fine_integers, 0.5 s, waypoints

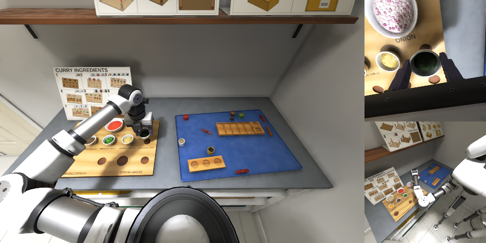R 632 183 88, 0 0 -100, 2 -100 0, 55. Base. Head 0 48. Camera 249 0 596, 67 0 -74, 0 -100 0
63171,18316,8772,31396,364,29,5529,0,0,0,-4,8368

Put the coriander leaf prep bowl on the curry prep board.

63005,18193,4167,31392,372,25,4942,14,4,0,-23,8367
